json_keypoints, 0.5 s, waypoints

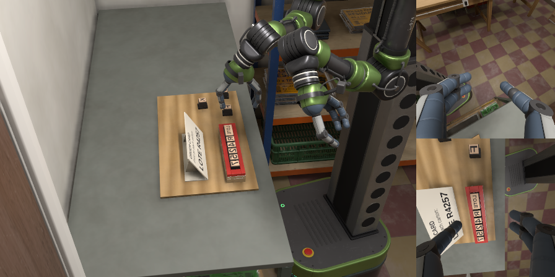R 447 37 181, -2 3 -100, -98 19 2, 83, tips 0 -51 146, 12 49 147, -12 49 147. L 319 390 321, -49 39 -78, 67 74 -5, 50, tips 0 34 145, 12 -33 147, -12 -32 147. Base. Camera 864 1147 1116, -20 -71 -68, -96 29 -2
{"right": {"points": [448.6, 33.2, 300.6, 497.3, 27.2, 179.5, 396.0, 47.3, 181.8], "thumb": [0.0, -51.0, 145.6], "index": [11.5, 49.4, 146.9], "middle": [-11.5, 49.4, 146.7]}, "left": {"points": [378.0, 344.1, 415.0, 342.6, 416.5, 319.4, 296.0, 364.4, 322.8], "thumb": [0.0, 34.3, 145.3], "index": [11.5, -33.1, 146.7], "middle": [-11.5, -32.5, 146.8]}, "base": [0.0, 0.0, 0.000]}

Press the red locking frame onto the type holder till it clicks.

{"done": true}
